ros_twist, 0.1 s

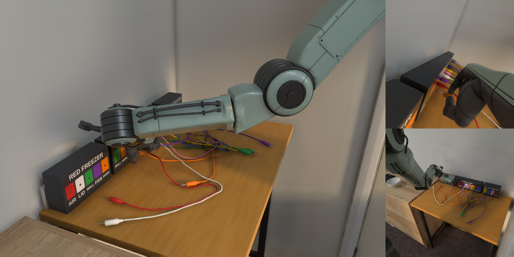R 650 166 49, 29 -26 -92, 8 -95 29, 0, tips 21 42 129, 25 66 131, 8 54 76, -13 51 67. Camera 131 798 494, 44 -80 -41, -88 -48 0

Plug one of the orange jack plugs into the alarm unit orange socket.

twist: {linear: {x: 0.042, y: 0.009, z: -0.018}, angular: {x: 0.17, y: -0.02, z: -0.13}}
gripper: {position: 0.000}
thumb: {thumb_x: 0.000, thumb_y: 0.000, thumb_z: 0.000}
index: {index_x: 0.000, index_y: 0.000, index_z: 0.000}
middle: {middle_x: 0.000, middle_y: 0.000, middle_z: 0.000}
ring: {ring_x: 0.000, ring_y: 0.000, ring_z: 0.000}
